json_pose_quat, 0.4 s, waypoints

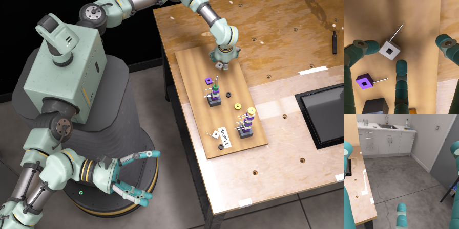R 420 -371 563, 100 3 -7, 0 -94 -34, 142, tips 0 -82 147, 71 41 147, -71 41 147. L 532 349 53, 4 8 -100, 67 74 9, 61, tips 0 62 147, 39 -22 146, -7 -4 147. Camera 583 -677 1749, -12 40 -91, 97 23 -2
{"right": {"position": [0.420, -0.371, 0.563], "rotation": [0.130, -0.722, 0.118, -0.669], "gripper": 0.142, "thumb": [0.000, -0.082, 0.147], "index": [0.071, 0.041, 0.147], "middle": [-0.071, 0.041, 0.147]}, "left": {"position": [0.532, 0.349, 0.053], "rotation": [0.002, 0.357, 0.933, 0.045], "gripper": 0.061, "thumb": [0.000, 0.062, 0.147], "index": [0.039, -0.022, 0.146], "middle": [-0.007, -0.004, 0.147]}}

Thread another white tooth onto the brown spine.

{"right": {"rotation": [0.129, -0.722, 0.118, -0.669]}, "left": {"position": [0.532, 0.349, 0.034], "gripper": 0.060, "thumb": [0.000, 0.062, 0.146], "index": [0.039, -0.023, 0.146], "middle": [-0.008, -0.003, 0.147]}}
